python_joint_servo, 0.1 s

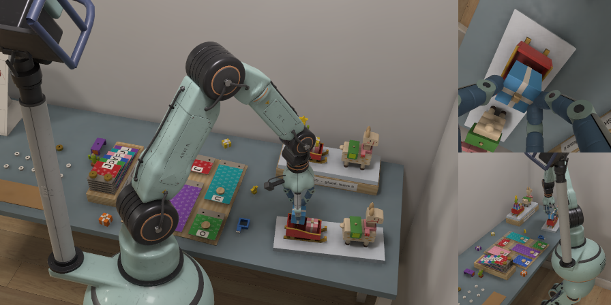R joints 47 22 120 2 29 -54, 264 -332 128, -2 -10 -99, 99 11 -3, 23, tips 0 -45 147, 5 4 146, -6 4 146. Torso joints 272. Base. Camera -800 -402 1354, 69 18 -70, 25 -97 -1
arm.servo_j([0.816, 0.388, 2.090, 0.031, 0.504, -0.948])
arm.gripper.move(0.023)
arm.move_thumb(0.000, -0.045, 0.147)
arm.move_index(0.005, 0.004, 0.146)
arm.move_middle(-0.006, 0.004, 0.146)
torso.move(0.272)
base.move(0.000, 0.000, 0.000)

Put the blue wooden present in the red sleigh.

arm.servo_j([0.811, 0.392, 2.101, 0.026, 0.482, -0.938])
arm.gripper.move(0.022)
arm.move_thumb(0.000, -0.027, 0.143)
arm.move_index(-0.014, -0.007, 0.132)
arm.move_middle(0.013, -0.007, 0.133)
